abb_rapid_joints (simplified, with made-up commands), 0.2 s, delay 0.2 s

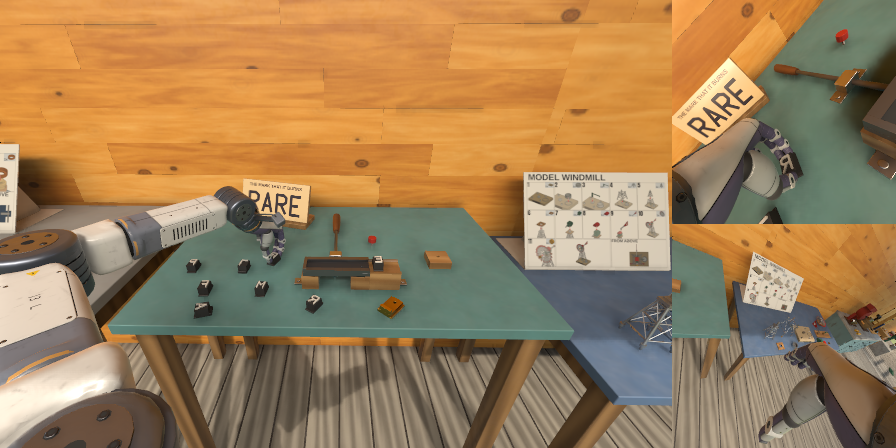R joints 118 45 -76 98 -95 98 -128, 537 -198 332, 0 0 -100, 100 0 0, 96, tips 15 -12 123, 21 106 124, 4 106 125, -13 107 122, -28 104 102. L joints 82 92 -86 86 79 -50 20, 495 645 24, 0 0 -100, -93 -37 0, 23, tips 15 -26 124, 24 -63 126, 6 -64 125, -10 -40 62, -21 -39 56. Torso joints 591. Head 42 28. Camera 117 61 481, 65 59 -47, 67 -74 0
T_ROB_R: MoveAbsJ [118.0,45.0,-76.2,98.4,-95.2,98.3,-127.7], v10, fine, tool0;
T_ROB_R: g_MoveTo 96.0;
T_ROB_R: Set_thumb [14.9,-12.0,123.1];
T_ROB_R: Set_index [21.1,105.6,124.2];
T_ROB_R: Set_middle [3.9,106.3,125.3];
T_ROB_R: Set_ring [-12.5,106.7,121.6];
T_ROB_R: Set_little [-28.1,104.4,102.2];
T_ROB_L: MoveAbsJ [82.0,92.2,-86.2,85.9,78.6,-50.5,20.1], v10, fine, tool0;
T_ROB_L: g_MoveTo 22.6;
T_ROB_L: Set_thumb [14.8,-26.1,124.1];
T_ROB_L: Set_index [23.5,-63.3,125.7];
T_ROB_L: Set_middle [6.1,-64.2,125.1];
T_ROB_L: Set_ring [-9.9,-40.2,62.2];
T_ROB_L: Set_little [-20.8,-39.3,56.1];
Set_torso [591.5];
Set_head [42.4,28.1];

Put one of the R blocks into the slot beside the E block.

T_ROB_R: MoveAbsJ [118.0,45.1,-76.2,98.3,-95.2,98.2,-127.8], v10, fine, tool0;
T_ROB_L: MoveAbsJ [84.8,91.0,-81.4,88.5,75.6,-59.2,24.2], v200, fine, tool0;
T_ROB_L: g_MoveTo 7.9;
T_ROB_L: Set_thumb [16.9,-48.3,116.9];
T_ROB_L: Set_index [22.0,-51.1,121.6];
T_ROB_L: Set_middle [6.0,-54.3,121.1];
T_ROB_L: Set_ring [-9.9,-40.2,58.3];
T_ROB_L: Set_little [-20.9,-39.8,53.1];
